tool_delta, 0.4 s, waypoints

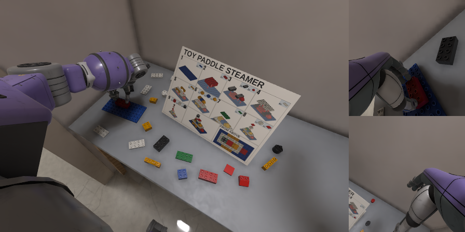R 381 14 203, 0 100 0, 50 0 87, 96, tips 15 -12 123, 21 106 124, 4 106 125, -13 107 122. L -246 566 493, -9 97 -20, 92 0 -40, 43, tips 15 -17 124, 23 -75 125, 6 -75 125, -10 -41 66. Base. Head 30 55. Camera 613, 0 82 57, 100 0 0

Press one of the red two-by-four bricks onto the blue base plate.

R500499500500500500500 L501498510500500500490t501491499i500504500m500504500r500500498 B500500500
